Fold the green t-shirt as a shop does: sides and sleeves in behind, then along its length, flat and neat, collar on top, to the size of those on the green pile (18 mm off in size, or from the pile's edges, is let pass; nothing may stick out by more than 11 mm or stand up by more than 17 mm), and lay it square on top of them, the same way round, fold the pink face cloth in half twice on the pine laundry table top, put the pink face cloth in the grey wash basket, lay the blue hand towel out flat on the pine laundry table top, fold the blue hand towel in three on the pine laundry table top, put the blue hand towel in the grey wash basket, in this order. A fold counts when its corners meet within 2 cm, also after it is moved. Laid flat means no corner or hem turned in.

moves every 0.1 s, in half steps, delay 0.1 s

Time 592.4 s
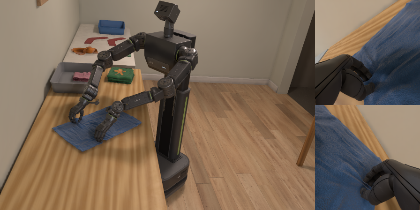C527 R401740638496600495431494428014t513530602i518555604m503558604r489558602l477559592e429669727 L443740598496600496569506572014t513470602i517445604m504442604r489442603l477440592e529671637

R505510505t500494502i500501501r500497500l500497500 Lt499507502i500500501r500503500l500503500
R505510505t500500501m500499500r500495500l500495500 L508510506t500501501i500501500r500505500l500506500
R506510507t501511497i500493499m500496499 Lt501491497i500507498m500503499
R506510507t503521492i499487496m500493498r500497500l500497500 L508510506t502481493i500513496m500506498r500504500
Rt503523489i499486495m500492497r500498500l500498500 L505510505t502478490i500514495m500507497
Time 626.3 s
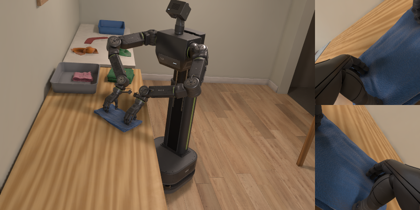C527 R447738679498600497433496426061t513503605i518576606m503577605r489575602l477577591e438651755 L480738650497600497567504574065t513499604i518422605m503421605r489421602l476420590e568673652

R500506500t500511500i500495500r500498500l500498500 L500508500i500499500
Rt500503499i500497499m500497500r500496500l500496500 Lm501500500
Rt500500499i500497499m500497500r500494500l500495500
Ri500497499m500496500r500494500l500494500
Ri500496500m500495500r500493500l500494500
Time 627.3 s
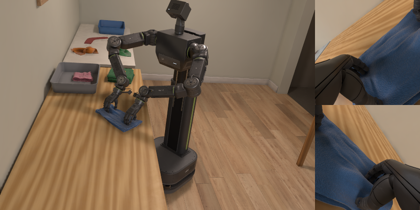C527 R447738679498600497433496426043t513512604i517568606m503567605r489562602l477563592e438651755 L480738650498600498567503574066t512500604i518422605m503422606r489421602l476420590e568673652

Rt500501500i500497500m500498500 Lt500499500i500501500m500501500r500502500
Rt500506500i500495500m500497500l500499500 L502508501t500493501i500503501r500506500l501504502
Rt501511499i500492499m500496500 L505508503t501483500i500509500m500504499l501505502
R501506504t501519497i500489498m500494499r500498500l500498500 Lt501471498i500515500m500507499l500505502
R501508504t501518496i500489498m500493499r500497500l500497500 L505508503t502465495i500517499m500509499r500503500l500503501
Rt501512498i500492499r500495500l500496500 Lt502470493i500517498m500511499r500506500l500506500
R500506502t500504500i500495500m500496500r500495500l500496500 L504508501t501483494i500514497m500512499r500510500l500507500
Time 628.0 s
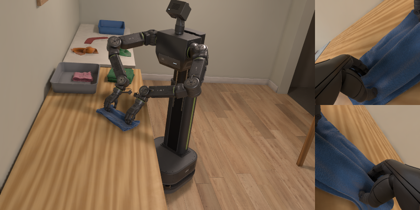C527 R447738679498600497433496426021t513526602i517559604m503561604r489560602l477561592e438652755 L480738650497600498567504574029t514474603i518435605m503429604r489427602l477426592e568674652

R503506503t500500501i500498500m500498500r500498500l500498500 L505506503t500497498i500508498m500508499r500507500
R503506505t499496501i500501500m500500501r500501500l500502500 L505506505t499509503i500503500m500504501r500504500l500503500
Rt499492501i500503500m500501500r500504500l500505500 L505506505t498522504i500493501m500496501r500497500l500497500
R503508505i500501501m500500501l500504500 L505504505t498517504i500497501m500500501r500501500l500502500
R503508505t499492502 L505506505t498520503i500493501m500497501r500498500l500499500
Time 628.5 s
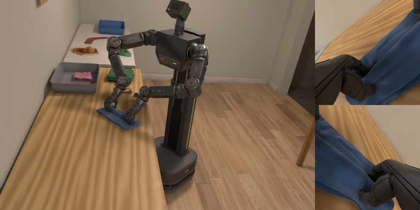C527 R447738680497600497433496426024t513524603i517560605m503561605r489559602l477561592e438652755 L481738650497600497567504574027t514476603i518438605m503435605r489434602l477431592e569674652

R503508505t499496501r501500500l500499500 Li500496501m500500501r500501500l500502500
Rt500500501i500498500m500498500r500496500l500495500 L505508503t499513501
R503508505t501510498i500493498m500496499r500495500l500494500 L505508505t499507500i500501500m500501500r500502500
Rt501519495i500488497m500493498r500495500 Lt500498500i500502500r500506500l500506500
R503508505t502525491i500485496m501492498 L505510505t500489498i500506499m500503499r500506500
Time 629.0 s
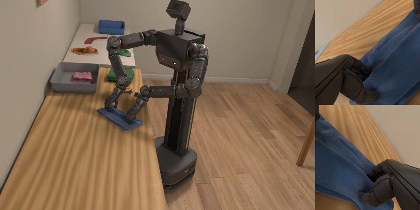C527 R448738680498600497433496426022t513525603i517559605m503560605r489557603l477557592e438652755 L481738651497600497567504574039t513486605i517435606m503434605r489434602l477433592e569674652

Rt502524490i500485496m501492498r500497500l500498500 L505508505t501479495i500511498m500506499
R503508503i500485496m500492498r500497500l500497500 L505508505t503470490i500516496m500508498
Rt502518492m500493498r500496500 Lt503472490i500516496m500508499r500503500l500502500
R503508503t502517493i499486496m500493498l500497500 L505506503i499514496m500508498r500504500l500504500
R503508505r500496499 L505508505i499515496r500505500l500504500
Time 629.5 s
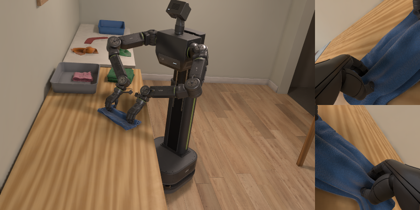C527 R448738680497600497433496426011t514532602i518556605m503556604r489553603l477554592e438652755 L482738652497600497567504574012t514466600i518442604m503440604r489441602l477439592e570674652

Rm500493498l500498500 Lt502484493i499516496m500508499r500505500l500504500
R503508505t502518491i499484495 L505508505t502483492i500517496l500503500
R503508505t502520491m500492498l500499500 Lt502482491i500518495m501508498r500503500l500503500
R504508507t503523488i500482494m501491497 L507510504i500519495m501509498r500503500l500503500
Ri500481494r500497500l500499500 L505510505t502481490i499519494r500503500
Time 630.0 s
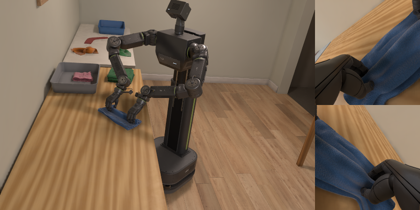C527 R448738681497600496433496426010t513533602i517556605m503555605r489552602l477551592e438652756 L482738652497600497567505574010t515465601i518442605m503442605r489445603l477445592e570674652

Rt503523488 L506508507i499519494r500503499
R503508505m500491497 L506510507i499519494m500509497r500503499l500501500
R505508505t503524488r500497499l500499500 L508510506t502480490r500503499
R506508507i499481493m500490497 Li500520494l500501500
Rt503524487r501496499 L507510504
